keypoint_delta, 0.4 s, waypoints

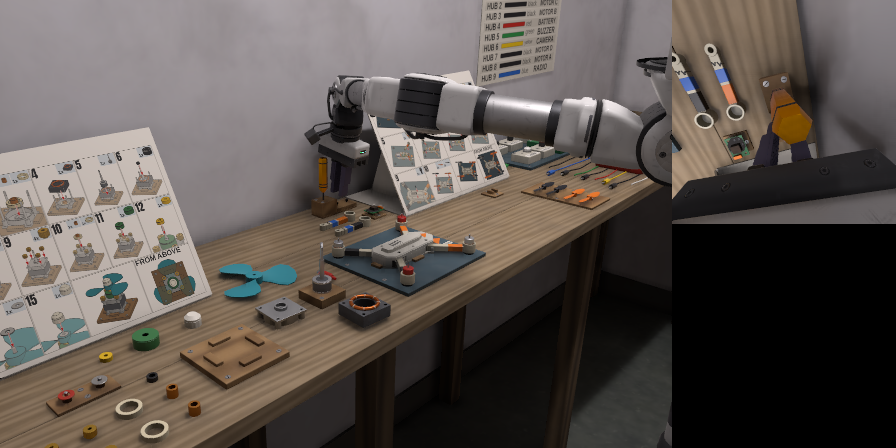R 5 451 1385, -10 99 10, -70 -14 70, 15. Base. Camera 504, 0 36 93, 100 0 0

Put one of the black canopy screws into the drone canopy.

R498527503 B500500500
